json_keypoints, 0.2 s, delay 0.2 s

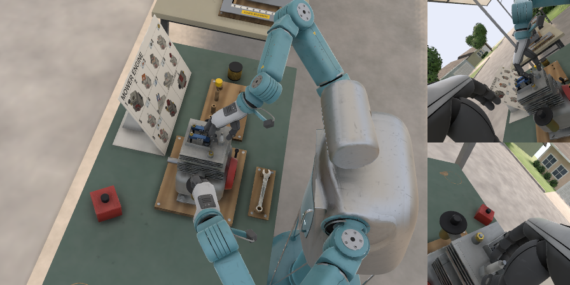R 458 -78 1026, 0 0 -100, 96 28 0, 26, tips 15 26 124, 21 66 125, 4 66 125. L 479 211 1128, 13 -32 -94, -35 87 -34, 82, tips 15 2 125, 21 -96 126, 4 -96 125. Base. Camera 459 779 2169, 1 -59 -81, -99 -14 9
{"right": {"points": [458.6, -77.4, 1145.6, 436.5, -84.3, 1025.7, 480.3, -71.4, 1025.5], "thumb": [15.4, 25.5, 124.0], "index": [21.0, 65.9, 124.7], "middle": [3.5, 66.3, 125.3]}, "left": {"points": [463.5, 249.3, 1240.3, 461.0, 255.8, 1110.0, 496.8, 166.5, 1145.2], "thumb": [15.0, 1.8, 124.6], "index": [20.7, -95.6, 125.7], "middle": [4.1, -95.7, 125.5]}, "base": [0.0, 0.0, 0.000]}

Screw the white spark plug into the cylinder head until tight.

{"right": {"points": [457.5, -79.0, 1143.0, 446.1, -100.0, 1023.1, 469.4, -59.5, 1022.9], "thumb": [14.7, 25.8, 124.9], "index": [21.0, 67.4, 125.6], "middle": [4.5, 68.2, 125.2]}, "left": {"points": [463.7, 249.3, 1240.2, 461.2, 255.9, 1109.9, 497.0, 166.6, 1145.0], "thumb": [15.0, 2.2, 124.8], "index": [20.7, -95.8, 125.7], "middle": [4.1, -96.2, 125.5]}, "base": [0.0, 0.1, 0.000]}
